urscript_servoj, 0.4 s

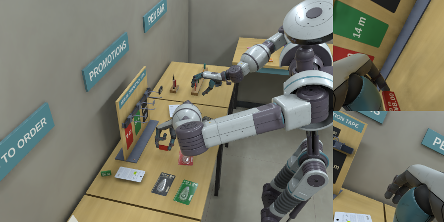R joints 58 87 -78 131 -18 -46 112, 584 -373 174, 56 11 -82, 83 -14 54, 64, tips 21 16 154, 34 100 154, 9 100 155. L joints 90 28 -106 103 31 -92 72, 684 93 57, 2 53 -85, -100 5 0, 30, tips 21 -22 153, 22 -90 155, 9 -54 81. Torso joints 545. Base. Camera 247 1332 1183, 26 -79 -56, -96 -29 -4
servoj([1.0168, 1.5129, -1.3662, 2.2937, -0.3187, -0.7978, 1.9585]) # right
rq_move(118) # right
set_thumb([0.021, 0.016, 0.154]) # right
set_index([0.034, 0.100, 0.154]) # right
set_middle([0.009, 0.100, 0.155]) # right
servoj([1.5714, 0.4828, -1.8478, 1.7938, 0.5368, -1.6128, 1.2489]) # left
rq_move(192) # left
set_thumb([0.021, -0.022, 0.153]) # left
set_index([0.022, -0.090, 0.155]) # left
set_middle([0.009, -0.054, 0.081]) # left
set_torso([0.545])
set_base([0.000, 0.000, 0.0000])

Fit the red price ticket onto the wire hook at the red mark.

servoj([1.0147, 1.5110, -1.3683, 2.2922, -0.3192, -0.7985, 1.9583]) # right
rq_move(117) # right
set_thumb([0.021, 0.015, 0.154]) # right
servoj([1.7366, 0.6172, -1.8053, 1.9821, 0.7658, -1.4672, 0.8910]) # left
rq_move(223) # left
set_thumb([0.022, -0.030, 0.153]) # left
set_index([0.023, -0.082, 0.154]) # left
set_middle([0.009, -0.055, 0.080]) # left
